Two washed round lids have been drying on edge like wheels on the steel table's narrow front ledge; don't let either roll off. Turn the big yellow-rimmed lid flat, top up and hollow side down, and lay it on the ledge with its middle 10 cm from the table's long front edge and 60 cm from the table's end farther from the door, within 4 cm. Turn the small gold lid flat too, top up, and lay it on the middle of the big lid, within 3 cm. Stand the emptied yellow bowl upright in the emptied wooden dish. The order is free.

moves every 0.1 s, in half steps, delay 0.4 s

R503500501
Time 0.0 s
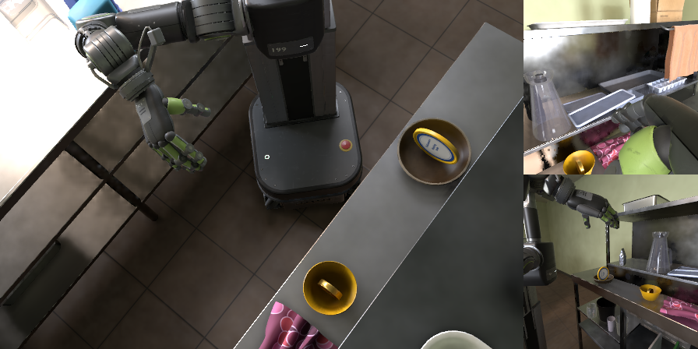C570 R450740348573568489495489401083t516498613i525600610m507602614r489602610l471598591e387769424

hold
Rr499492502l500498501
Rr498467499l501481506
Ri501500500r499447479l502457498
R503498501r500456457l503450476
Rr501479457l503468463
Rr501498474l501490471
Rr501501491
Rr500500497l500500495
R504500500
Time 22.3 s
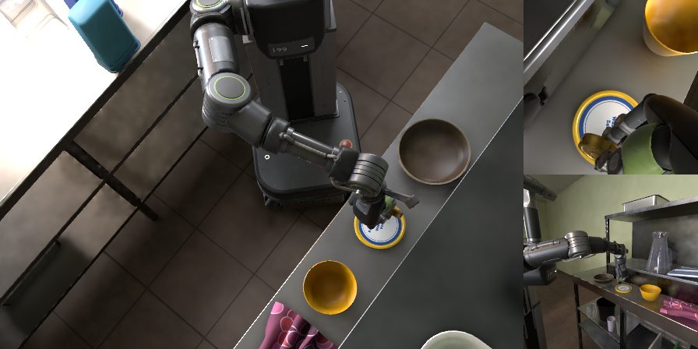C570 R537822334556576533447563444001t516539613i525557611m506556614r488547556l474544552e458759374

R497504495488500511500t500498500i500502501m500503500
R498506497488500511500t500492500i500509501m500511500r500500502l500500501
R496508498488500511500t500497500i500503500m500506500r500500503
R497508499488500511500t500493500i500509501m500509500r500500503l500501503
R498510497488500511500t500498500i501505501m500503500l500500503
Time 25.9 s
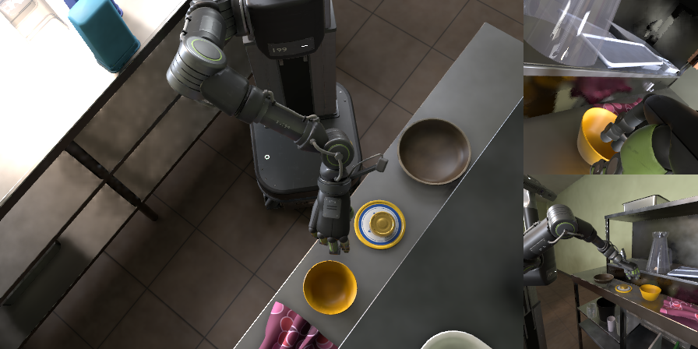C570 R510809314509597478479480404023t517530614i525569614m507570614r488546563l474544558e447738383

R483524494488486507500
R492514498493492504500
hold
hold
hold
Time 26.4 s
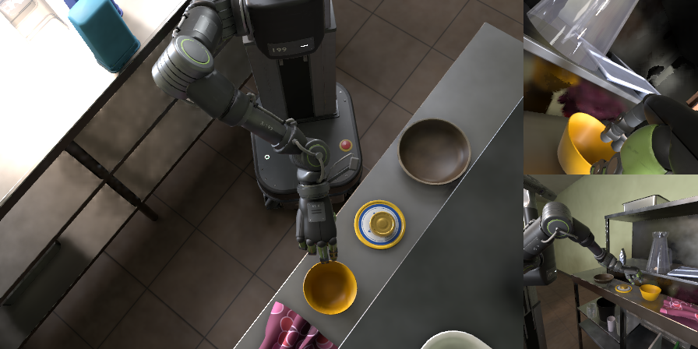C570 R502813311505592461504460408023t517530614i525568614m507570614r488546563l474544558e441738383

hold
R501512495
R502528487
R502538483
R503538485
R504532486498500501500
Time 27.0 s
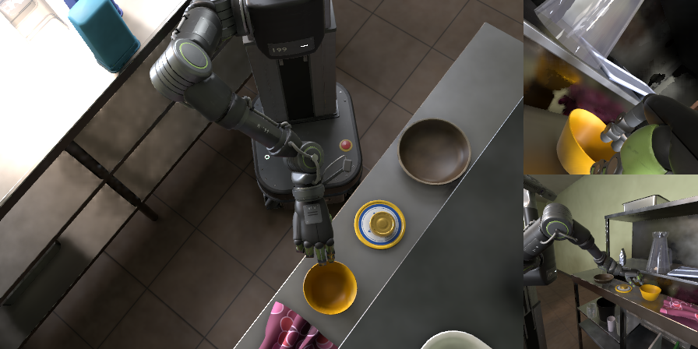C570 R501815310504591458508458410023t517530614i525568614m507570614r488546563l474544558e440739383

R503526489
R501516495
hold
hold
Rt500504500i500497500m500497500
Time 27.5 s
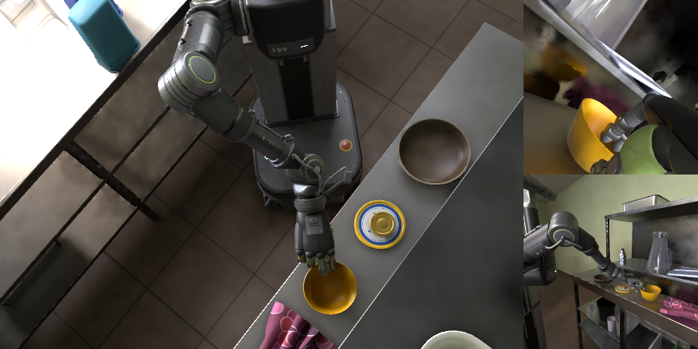C570 R501824306504591458509458410023t517530614i525568614m507570614r488546563l474544558e443745379

Rt500506500i500495499m500495500
Rt500506500i500495499m500495500
Rt500506500m500495500
Rt500506500m500495500
Rt500507500i500499500m500495500
Rt500506500i500504501m500495500
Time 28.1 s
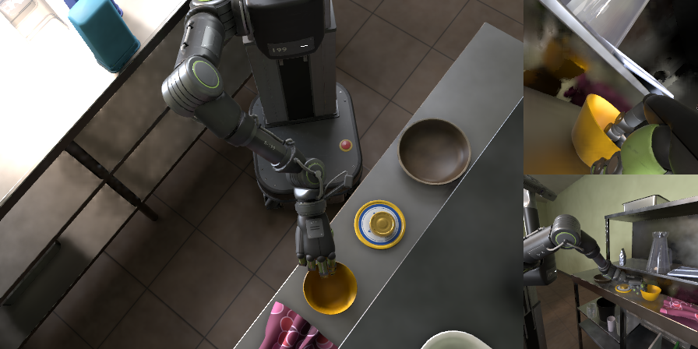C570 R501826305504590458509457410020t517532614i525567613m507569614r488546563l474544558e443747378

Rt500506499m500494500
R501496502m500494500
R501482502t500505499i500499500m500498499
R501468502t501509497i500496499m500498498r500500498l500500498
R501454502t501509497
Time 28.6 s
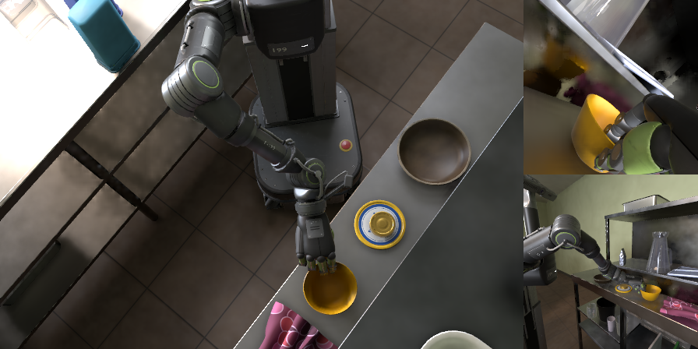C570 R501826305504590458509457410005t516540614i525563613m507561615r488546563l474544558e443747378

R502448503t501510497m499496498r500500498l501500498
R504452502m499494497r500500498l501500498
R501466502r500500498
R501482502r500500498l500500498
Rr500500498l500500498
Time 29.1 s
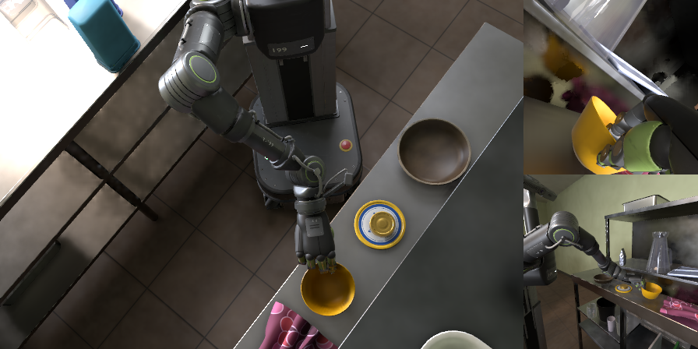C570 R501821305504590458509457410001t516545613i526565613m507559615r488546562l474544557e442744380

hold
Rr500500498l500500498
R501498502
R510496513500498500500
R524494533500492500500i499497500r500501498l500501499
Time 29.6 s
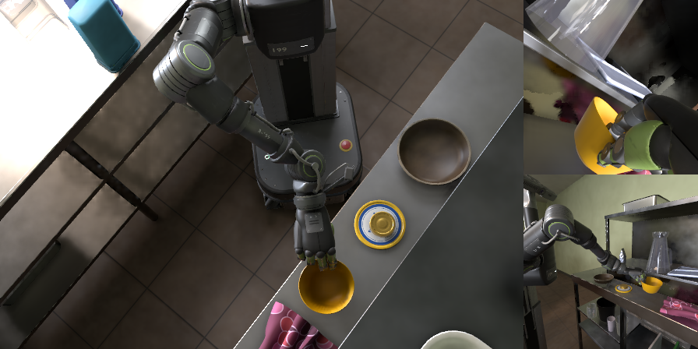C570 R501813305504591458509457410000t516545613i526565613m507559614r488546559l475544554e441740382

R541490555500486500500
R557486574500480500500
R564486586500478500500
R567486588500476500500
R567488588500476500500t502509497r500501499
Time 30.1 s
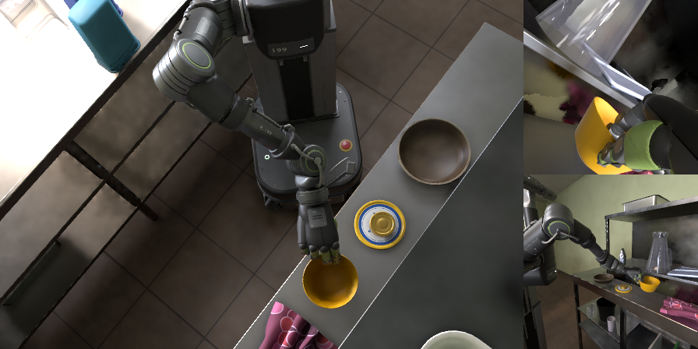C570 R504813309506591458512458410000t516545613i525565613m507559614r488547557l474545552e441739383

R567490588500476500500t502508497
R568492590500476500500
R568492590501476502500
R567496588501476502500m499496498
R567500588500476500500t502510497m499495498
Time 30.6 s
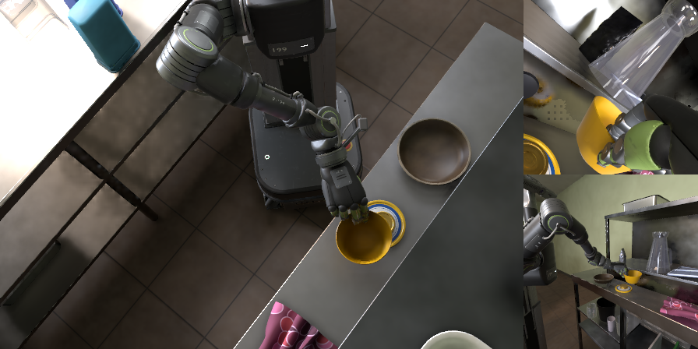C570 R521810331514591460530457414000t516545613i525565613m507559614r488548556l474545551e444734386

R567502588500476500500t501509497
R567502588502476499500
R567504588502476499500t502510496i500496499
R567504588500474500500t502509497i500497499m500495498
R559516577500478500500t502508498
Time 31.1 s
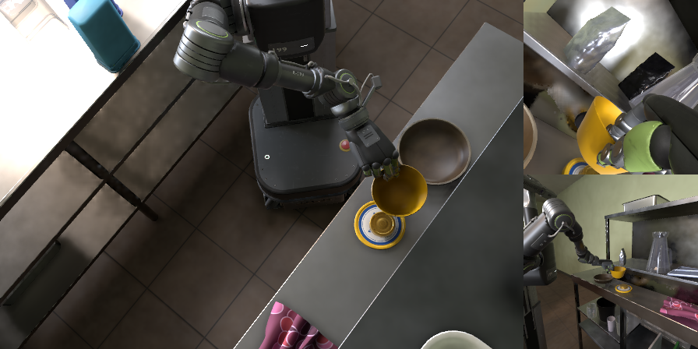C570 R537809352521591463546458422000t516545613i525565613m506558614r488548555l474545551e452732388

R546534559499482498500i500498500
R528548537501490497500
R512554516
R502546503500498500500
R497536499
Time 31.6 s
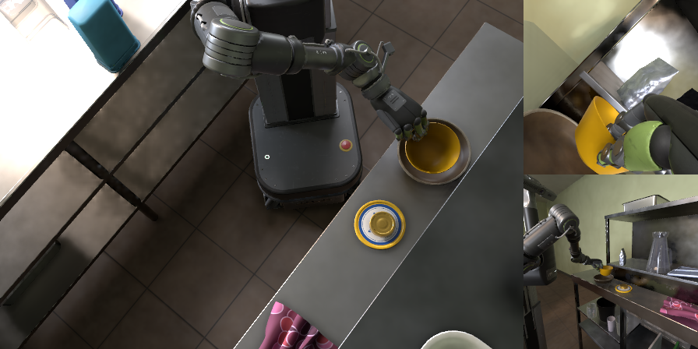C570 R555812376528591469562458434000t516545613i525564613m506559614r488548555l474545551e464733389

R498522501
hold
hold
hold
Rt500504499i500499500m500498499
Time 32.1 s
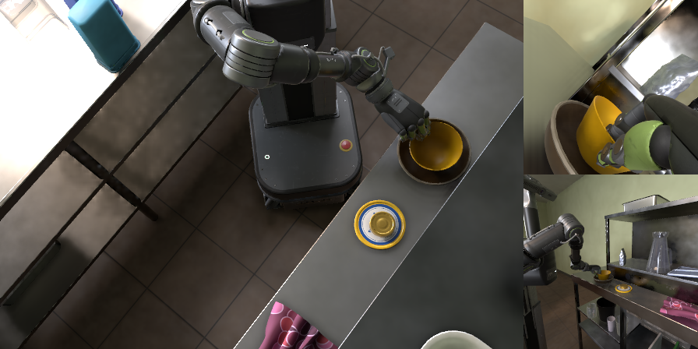C570 R558824379530591470565458436000t517545613i525564613m506558614r488548555l474545551e472741387

Rt500499500i500501500m500499500
Rm500501500
Rt500499500i500502500m500502500
Rt500499500i500504501m500503500
Rt500498500i500505501m500503500
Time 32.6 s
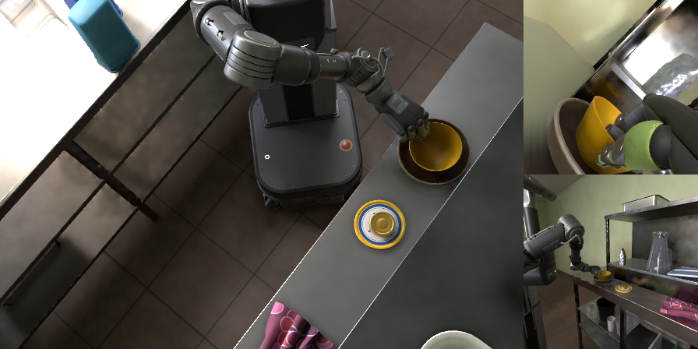C570 R558824379530591470565458436001t516544613i525565613m507559614r488548555l474545551e473741387

R500500500t500493500i500507501m500505500r500498502l500499503
Ri500503500r500499503
Rt500494500i500499500r500499505l500498503
Ri500497500l500500504
R498490504t500494500i500501500m500504500l500500503
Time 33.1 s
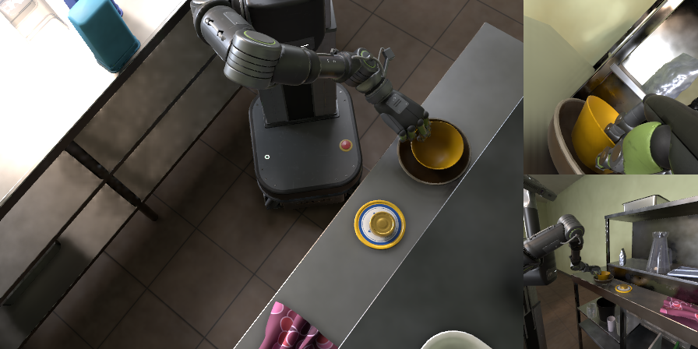C570 R558824379530591470565458436007t516541613i525568614m507562614r488548555l474545551e473741387

R492474509i500501500r500500504l500501503
R487456514t500495500i500504500m500505500
R486446515t500491500i500508500m500509500l500500501
R493436516t500492500i500508500m500509500
R505422513
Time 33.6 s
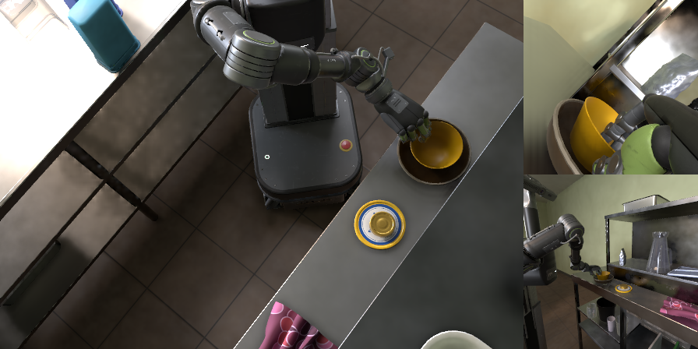C570 R557823379530591470565458436019t516533613i525568614m507567614r488547561l474544557e472741387

R515416510t500497500
R518416508
R516426507
R513444506
R509466504
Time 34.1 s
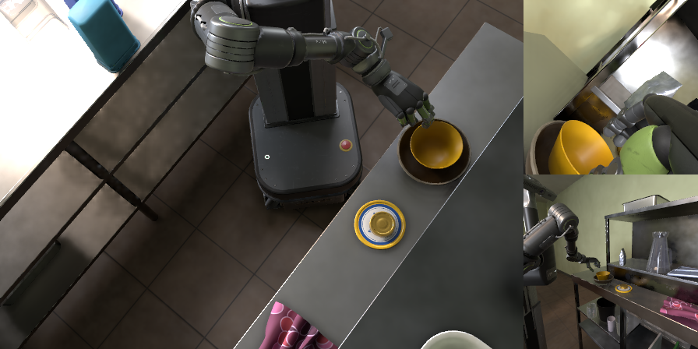C570 R556806383530591470564458436038t516523613i525577614m507578614r488547564l474544558e465733390

hold
hold
hold
hold
R500500500
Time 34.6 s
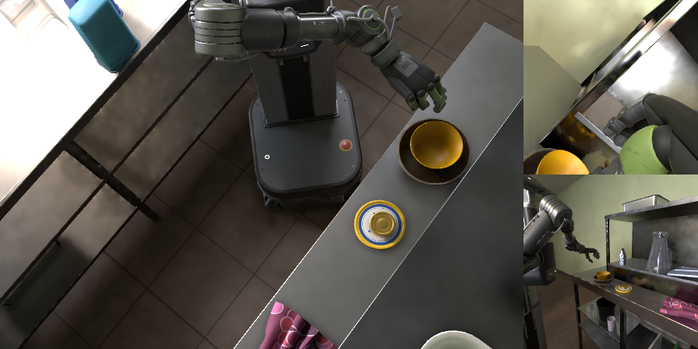C570 R559792384530591470565458436039t516523613i525578614m507578614r488547564l474544558e460727395

R499500498
hold
R500500500
hold
hold
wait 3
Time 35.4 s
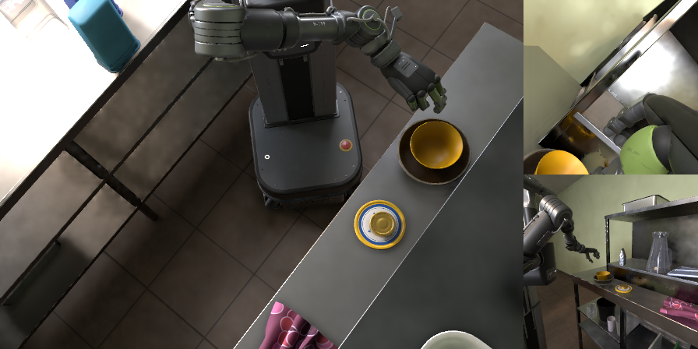C570 R559792384530591470565458436039t516523613i525578614m507578614r488547564l474544558e460727394

hold
hold
hold
hold
hold
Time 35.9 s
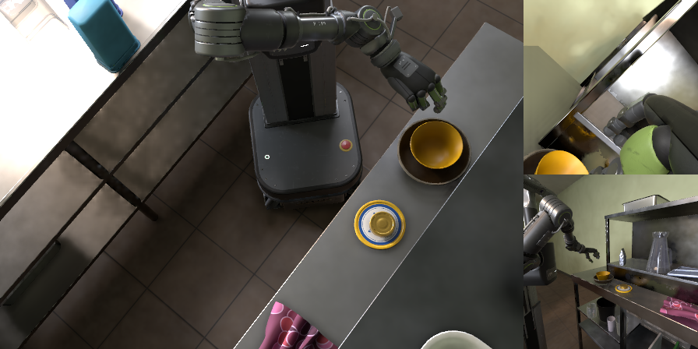C570 R559792384530591470565458436039t516523613i525578614m507578614r488547564l474544558e460727394

done
